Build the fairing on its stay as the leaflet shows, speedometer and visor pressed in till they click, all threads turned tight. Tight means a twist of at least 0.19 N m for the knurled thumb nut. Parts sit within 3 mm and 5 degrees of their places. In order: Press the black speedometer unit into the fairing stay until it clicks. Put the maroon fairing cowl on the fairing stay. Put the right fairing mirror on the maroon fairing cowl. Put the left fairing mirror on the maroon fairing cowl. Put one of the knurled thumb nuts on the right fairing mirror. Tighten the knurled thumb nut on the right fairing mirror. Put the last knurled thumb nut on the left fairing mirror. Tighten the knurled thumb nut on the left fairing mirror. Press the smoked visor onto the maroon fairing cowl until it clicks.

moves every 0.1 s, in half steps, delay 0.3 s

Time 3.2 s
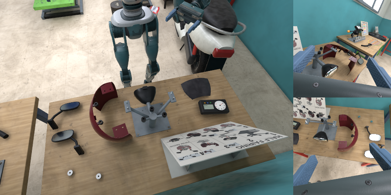C561 R431566386529573438416489448110e356571433 L536600396437507423423496563110e560647493

hold
B503498500
B512492500
B525485500
B537477500
B545471500
B551468500
B553467500
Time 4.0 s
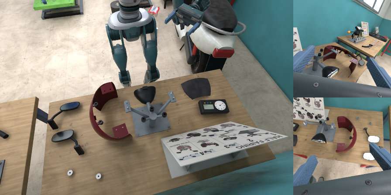C561 R428566377529573438416488448110e353570423 L534600387437506423423496563110e557647483

B552467500
B548469500
B541474500
B531481500
B519488500
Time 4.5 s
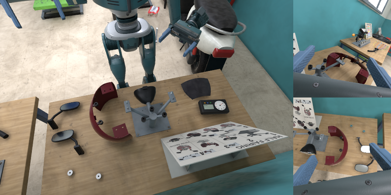C561 R419567345529573438416489448110e344571392 L525600355437507423423496563110e548647453

hold
hold
hold
hold
hold
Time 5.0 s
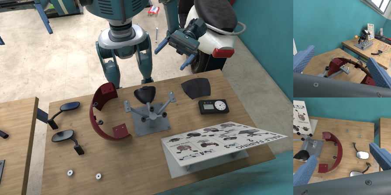C561 R416566335529573438416489448110e341571382 L522600345437507423423496563110e545647442

hold
hold
hold
R499498498 L503498501
R499488494499498498500 L514492504503498501500
R500472487499494498500 L533484510507498501500
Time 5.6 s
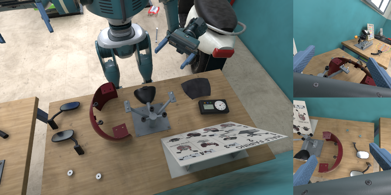C561 R417566336529573438416489448110e341571382 L522600346437507423423496563110e546647443

R501456477496490497500 L561474517516494500500
R503446467495486496500 L585466523523490501500
R507452462492480493500 L595466524529488503500
R512464459491478491500 L596472519532484505500
R515484460493476490500 L592480514534482504500e575454492
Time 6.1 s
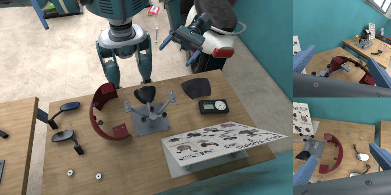C561 R416559332533571438418489444110e341563385 L531596348439513422421490560110e556643441

R519498463493476490500 L585486511534480504500e565454494
R521510468493476490500 L577494508534480504500
R522518470493476490500 L571500505534478504500
R523524472494476489500 L565506503532476505500
R524530473494476489500 L563508503531476506500
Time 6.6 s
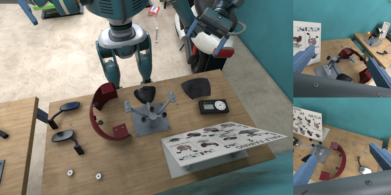C561 R420554322551564442431490429110e341565384 L555589353450534420414471542110e575631440

R525534475494478489500 L558512503530476504500
R525538475496478488500 L555514500530474504500
R526540477496478488500 L552518499530472504500
R526542477496478488500 L549520499528472505500
R527544479496478488500 L549522499527472504500
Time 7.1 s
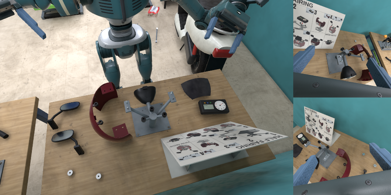C561 R426561314568555451447492416110e342575380 L571591354464554424410458513110e586620442

R528546480498478488500 L546524498527470504500
R528548480498478488500e514538479 L544526497525470505500e516474496
R528548480499478489500e525564466 L540528494525470505500
R529550482499478489500e531570465 L537532494524468503500
R529552482499478489500 L536534494524468503500
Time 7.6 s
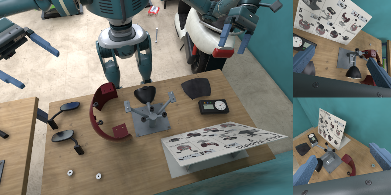C561 R433573309582546465464494407110e344581378 L584597353480571433413455479110e592611443

R528554485499478489500 L534536495522468502500
R528554485499478489500 L533538494522466502500
R530556484501478488500 L529542491522466502500
R530556484501480490500 L527544490521466500500
R531556486501480490500 L525548491518466499500
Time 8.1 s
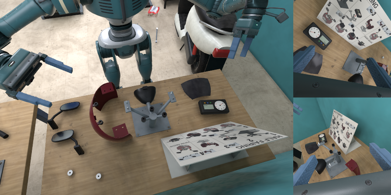C561 R441587304591537482483495402110e353599369 L593606352495584446426460446110e594605441

R529556487501480490500 L522552490518466499500
R532556487501478490500 L518556488518466499500
R532556487501478490500 L517560486518466499500
R533558489503480489500 L512566484517464498500
R534558491503480489500 L509574484517464498500e491510466
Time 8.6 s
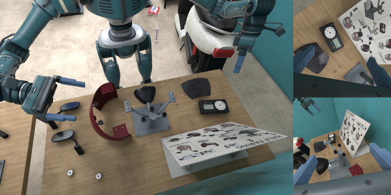C561 R449602300596528501502497400110e366612362 L600618349508592463447472420110e594606434

R536558492504480491500 L503582480516464496500e486514462
R539556493504480491500 L499590478516466496500e480522459
R540554494504480491500 L491600475515468494500e476520456
R538548498505482493500 L488604473513470495500e474522455
R534538500503486494500 L480604472511474494500e466528454
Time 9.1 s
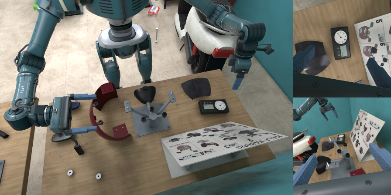C561 R458617298596518521521499402110e381619356 L602638345519597483476487404110e590610424

R532532501503488496500 L475604475509478495500e468522458
R526522502501490497500 L481598478505484497500e472518465
R520514503501494497500 L491590484504488498500
L500572491
R503502501 L505548497
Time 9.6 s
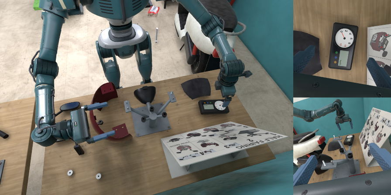C561 R468628298593511535535500406110e395619350 L598665338525597499500499400110e583616413

L505524502
hold
hold
hold
L500512500
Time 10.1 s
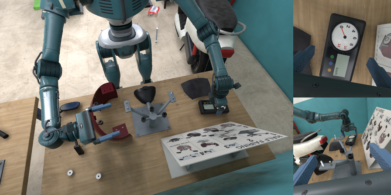C561 R470629298592510537537500407110e396620350 L598679336526597501504500400110e579619410

L500524500498500501500
L502534499
L506536499
L508538498
L509536500
L509532500
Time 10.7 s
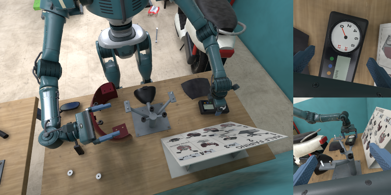C561 R470629298592511537537500407110e396620350 L599684336525597501504500400110e578620410

L507526501
L503514501
L502504499
L500500500
hold
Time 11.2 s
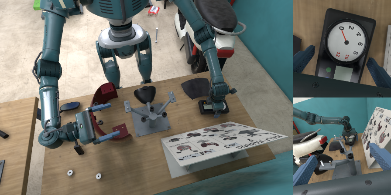C561 R470629298592511537537500407110e396620350 L601693336525597501504500400110e575621408

L500500500500498500460
L500500500500498500460
L500500500500500500460
L500500500500500500460
L500500500500500500460
L500500500500500500460
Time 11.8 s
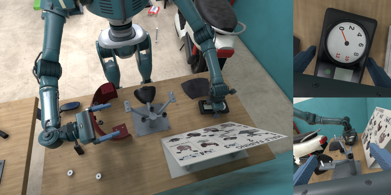C561 R470629298592511537537500407110e396620350 L601693336525597501505499400097e575621408

L500496500500500500490
L500482500498500501490
L500462500498500501490
L498438496500504500500
L492422493501508502500
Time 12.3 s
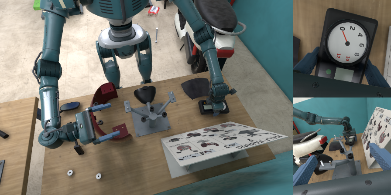C561 R470629298592511537537500407110e396620350 L601693336525597501504500400085e576621409

L483418486500520500500
L473426480500532500500
L464436476500538500500
L463444477500540500500
L462452480500540500500
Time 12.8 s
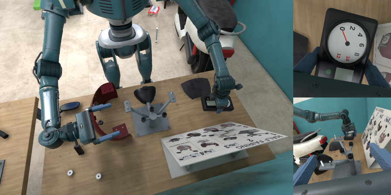C561 R470629298592511537537500407110e396620350 L598676334525597498494499400085e581617411

L463454481500540500500
L461456482500538500500
L461458482500538500500
L461462482500540500500
L462464484500540500500
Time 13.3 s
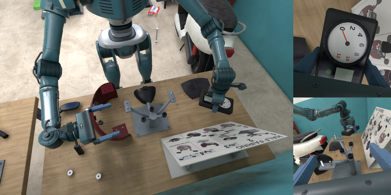C561 R470629298592511537537500407110e396620350 L589662329522597489459499409085e583613410

L460466485500540500500
L457466484500540500500
L457468484500538500500
L458468486500538500500
L458472486500540500500
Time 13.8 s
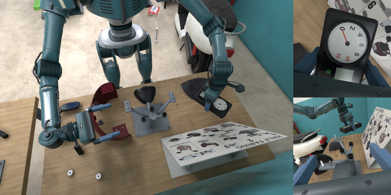C561 R470629298592511537537500407110e396620350 L578653325517597482429499430085e584610407

L458472486500540500500
L457472487500540500500
L457472487500538500500
L457474487500538500500
L458476489500538500500
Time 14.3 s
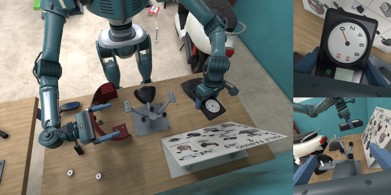C561 R470629298592511537537500407110e396620350 L567646321510597477409499459085e583607404

L458476489500540500500
L456478490498540501500
L456478490498540501500e488498482
L457480491500540500500
L456480490500538500500
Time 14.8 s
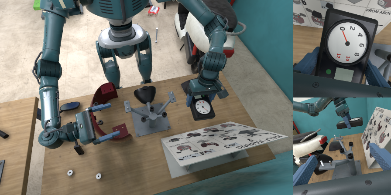C561 R470629298592511537537500407110e396620350 L556640317501597475400500494085e582605399

L457480491500538500500
L455482492500540500500
L455482492500540500500
L455484492500538500500
L455484492500538500500
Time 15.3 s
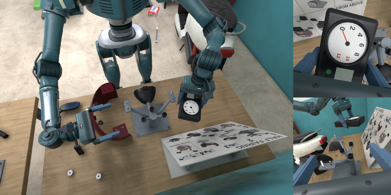C561 R470629298592511537537500407110e396620350 L544635315492597475405499530085e578603394

L455486492500540500500
L455488492500540500500
L453490493498540501500
L454492495498538501500
L452494496500538500500
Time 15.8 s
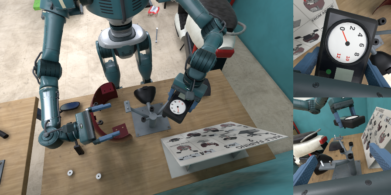C561 R470629298592511537537500407110e396620350 L533632313484597480422500562085e573601387

L452494496500540500500
L451498497500540500500
L452502499500540500500
L448510501500538500500
L451522501498536501500
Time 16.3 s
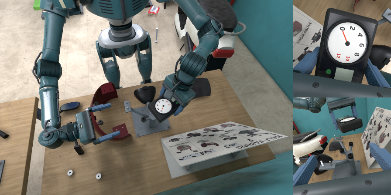C561 R470629298592511537537500407110e396620350 L520631311477596487449500586085e567599381

L464544501500526500500
L481562503500514500500
L494560501e490532510
L498544501
L500522500
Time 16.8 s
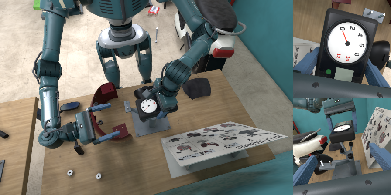C561 R470629298592511537537500407110e396620350 L509638311475597494476500597085e561602378

hold
hold
hold
hold
hold
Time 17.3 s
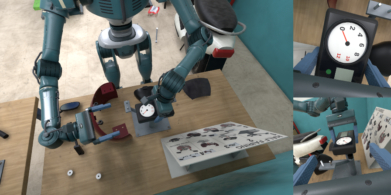C561 R470629298592511537537500407110e396620350 L508646311475597494477500597085e560605379

L496502502501500502500
L494510501
L494514501501500502500
L498514501
L500510500
L500508500
hold
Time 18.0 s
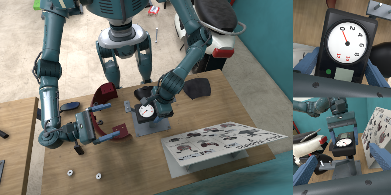C561 R470629298592510537537500407110e396620350 L507649312474596494477500597085e559606380

hold
hold
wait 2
L500506500
L500514500
L500522500
